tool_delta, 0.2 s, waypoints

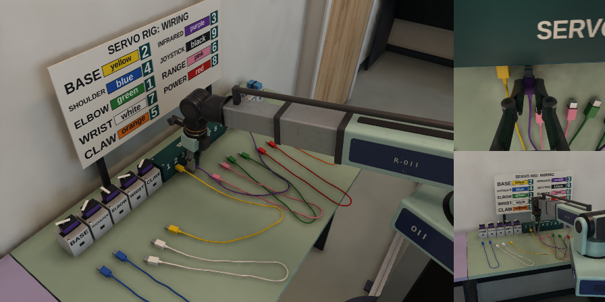R -99 767 833, -9 99 6, 59 0 81, 15. Base. Camera 1608, 0 65 76, 100 -1 0

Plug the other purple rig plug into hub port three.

R500500500500500500485 B500500500
